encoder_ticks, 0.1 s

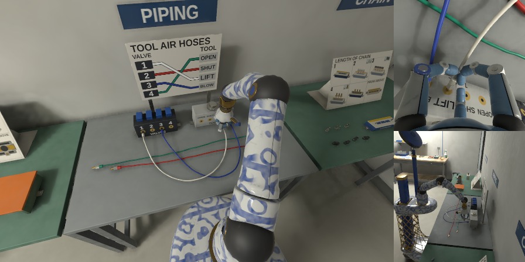R joints 30 51 20 84 -22 43 -87, 597 -158 886, 9 -1 -100, 9 100 0, 2, tips 0 -11 132, 8 6 131, -3 6 132. Torso joints 585. Base. Camera 15 132 1605, 63 -16 -76, -25 -97 0
2389,2633,2278,3008,1798,2537,1057,2,0,-11,132,8,6,131,-3,6,132,585,0,0,2048

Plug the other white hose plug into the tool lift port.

2387,2636,2278,3002,1798,2540,1057,0,0,-2,127,-1,-1,124,4,-2,124,585,0,0,2048
